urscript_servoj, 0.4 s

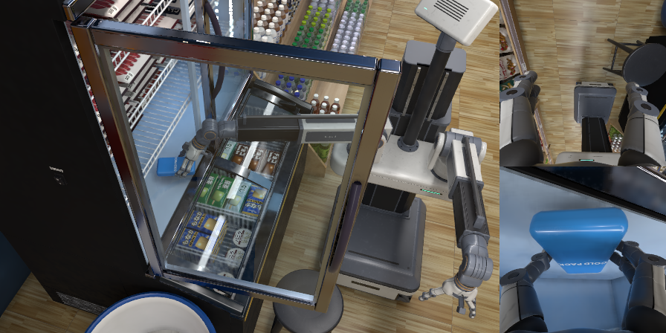R joints 68 94 218 -1 -60 -89, 336 -890 781, 20 -52 -83, 93 36 0, 84, tips 0 -52 145, 12 48 146, -12 48 147. L joints 0 106 237 0 -106 90, 683 169 877, 0 0 -100, 0 -100 0, 126, tips 0 75 145, 12 -74 147, -12 -74 147. Torso joints 436. Camera 1449 -236 2251, -62 -19 -76, -30 95 0
servoj([1.1895, 1.6337, 0.218, -0.0136, -1.0387, -1.5497]) # right
rq_move(86) # right
set_thumb([0.000, -0.052, 0.145]) # right
set_index([0.012, 0.048, 0.146]) # right
set_middle([-0.012, 0.048, 0.147]) # right
servoj([0.0000, 1.8432, 0.237, 0.0004, -1.8441, 1.5709]) # left
rq_move(0) # left
set_thumb([0.000, 0.075, 0.145]) # left
set_index([0.012, -0.074, 0.147]) # left
set_middle([-0.012, -0.074, 0.147]) # left
set_torso([0.436])

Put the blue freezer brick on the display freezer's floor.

servoj([1.1940, 1.6030, 0.264, -0.0166, -0.9974, -1.5448]) # right
rq_move(116) # right
set_thumb([0.000, -0.020, 0.141]) # right
set_index([0.012, 0.019, 0.143]) # right
set_middle([-0.012, 0.024, 0.144]) # right
